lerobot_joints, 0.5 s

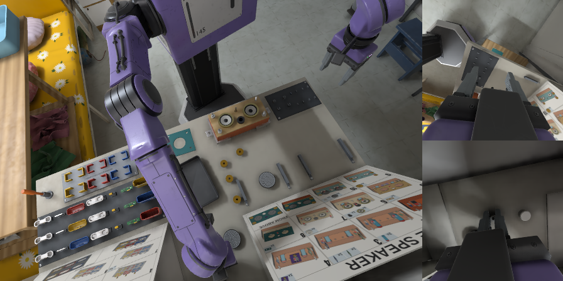R joints 105 19 13 42 -7 -54 22, 719 -391 17, 30 -7 -95, -22 -98 0, 13. L joints 128 48 56 111 84 93 -62, 466 198 141, 0 0 -100, 100 5 0, 63. Torso joints 635. Base. Camera 643 -291 685, -36 11 -93, 54 83 -11
{"right_j1.pos": 105.0, "right_j2.pos": 18.6, "right_j3.pos": 12.7, "right_j4.pos": 41.7, "right_j5.pos": -7.3, "right_j6.pos": -54.2, "right_j7.pos": 22.0, "right_grip.pos": 14, "left_j1.pos": 128.3, "left_j2.pos": 48.1, "left_j3.pos": 55.6, "left_j4.pos": 111.2, "left_j5.pos": 84.0, "left_j6.pos": 93.2, "left_j7.pos": -62.0, "left_grip.pos": 67, "t1.pos": 635.5, "forward.pos": 0.0, "left.pos": 0.0, "turn_left.pos": 0.0}

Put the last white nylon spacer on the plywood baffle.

{"right_j1.pos": 116.5, "right_j2.pos": 18.7, "right_j3.pos": 8.9, "right_j4.pos": 57.0, "right_j5.pos": -10.0, "right_j6.pos": -49.6, "right_j7.pos": 24.7, "right_grip.pos": 0, "left_j1.pos": 128.3, "left_j2.pos": 48.2, "left_j3.pos": 55.6, "left_j4.pos": 111.4, "left_j5.pos": 84.0, "left_j6.pos": 93.2, "left_j7.pos": -62.0, "left_grip.pos": 67, "t1.pos": 635.6, "forward.pos": 0.0, "left.pos": 0.0, "turn_left.pos": 0.0}
